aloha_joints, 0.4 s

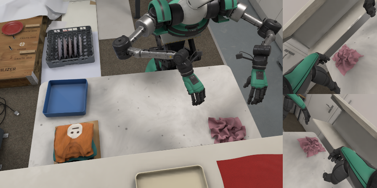R joints 99 60 -64 109 71 -70 29, 608 -192 211, 13 4 -99, 94 33 14, 47, tips 15 16 124, 21 77 125, 4 77 125, -12 78 122, -27 80 110. L joints 98 40 -67 97 60 -71 34, 652 89 182, 13 -4 -99, -92 36 -14, 94, tips 15 7 124, 21 -102 125, 4 -102 125, -13 -102 122, -28 -102 104. Torso joints 124. Base. Camera 1049 -610 1093, -51 17 -85, 29 96 2
[1.717, 0.697, -1.167, 1.695, 1.051, -1.237, 0.596, 0.98, 0.015, 0.007, 0.124, 0.021, -0.102, 0.125, 0.004, -0.102, 0.125, -0.013, -0.102, 0.122, -0.028, -0.102, 0.104, 1.735, 1.039, -1.111, 1.895, 1.237, -1.230, 0.511, 0.48, 0.015, 0.016, 0.124, 0.021, 0.077, 0.125, 0.004, 0.077, 0.125, -0.012, 0.078, 0.122, -0.027, 0.080, 0.110, 0.124, 0.000, 0.000, 0.000]

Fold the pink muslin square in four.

[1.681, 0.637, -1.191, 1.588, 1.031, -1.198, 0.564, 0.68, 0.015, -0.004, 0.124, 0.021, -0.083, 0.126, 0.004, -0.082, 0.125, -0.013, -0.083, 0.122, -0.027, -0.087, 0.109, 1.707, 0.892, -1.163, 1.819, 1.135, -1.231, 0.584, 0.37, 0.015, 0.019, 0.124, 0.021, 0.074, 0.125, 0.004, 0.074, 0.125, -0.012, 0.075, 0.122, -0.027, 0.077, 0.110, 0.124, 0.000, 0.000, 0.000]
